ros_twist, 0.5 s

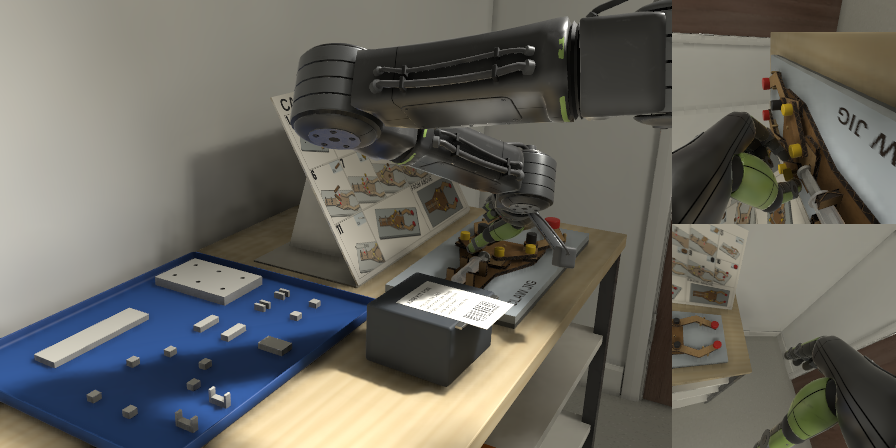R 380 -139 362, 0 0 -100, 100 0 0, 96, tips 15 -12 123, 21 106 124, 4 106 125, -13 107 122, -28 104 102. L 474 156 53, 65 31 -69, -44 90 -1, 12, tips 15 -28 125, 15 -66 126, 7 -43 74, -10 -41 65, -21 -39 60. Base. Camera -465 675 450, 90 -28 -33, -29 -96 0

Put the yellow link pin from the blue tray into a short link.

right_twist: {linear: {x: 0.000, y: 0.000, z: 0.000}, angular: {x: 0.00, y: 0.00, z: 0.00}}
right_gripper: {position: 0.096}
right_thumb: {thumb_x: 0.000, thumb_y: 0.000, thumb_z: 0.000}
right_index: {index_x: 0.000, index_y: 0.000, index_z: 0.000}
right_middle: {middle_x: 0.000, middle_y: 0.000, middle_z: 0.000}
right_ring: {ring_x: 0.000, ring_y: 0.000, ring_z: 0.000}
right_little: {little_x: 0.000, little_y: 0.000, little_z: 0.000}
left_twist: {linear: {x: -0.010, y: -0.005, z: 0.025}, angular: {x: 0.00, y: 0.00, z: 0.00}}
left_gripper: {position: 0.012}
left_thumb: {thumb_x: 0.000, thumb_y: 0.000, thumb_z: 0.000}
left_index: {index_x: 0.000, index_y: 0.000, index_z: 0.000}
left_middle: {middle_x: 0.000, middle_y: 0.000, middle_z: 0.000}
left_ring: {ring_x: 0.000, ring_y: 0.000, ring_z: 0.000}
left_little: {little_x: 0.000, little_y: 0.000, little_z: 0.000}
cmd_vel: {linear: {x: 0.000, y: 0.000}, angular: {z: 0.000}}
